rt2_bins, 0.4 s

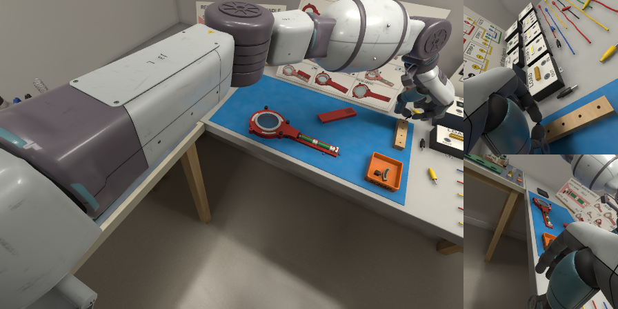R 541 -378 68, 1 20 -98, 39 90 18, 38, tips 21 29 153, 30 87 155, 6 87 154. L 890 -226 44, 18 2 -98, -11 99 0, 0, tips 24 -46 133, 27 -73 134, 9 -55 83. Base. Camera 208 34 501, 53 27 -80, 46 -89 0

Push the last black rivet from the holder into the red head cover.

0 128 128 128 128 128 128 174 128 128 128 128 128 128 128 128 128 102 176 136 128 129 109 255 128 128 128 128 128 128 128 128 128 128 128 128
